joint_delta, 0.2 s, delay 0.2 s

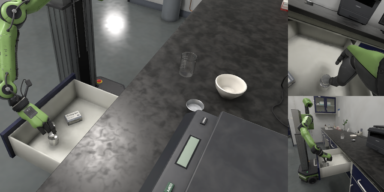R joints -47 73 52 41 92, 248 -647 112, 14 23 -96, 97 -22 8, 30, tips 14 16 125, 15 78 125, 6 44 74, -10 40 66. Torso joints 633. Camera 867 -1163 981, -29 69 -67, 90 44 7

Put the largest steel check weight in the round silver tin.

R486509504516494499t500500500i500500500m499500500r500500500
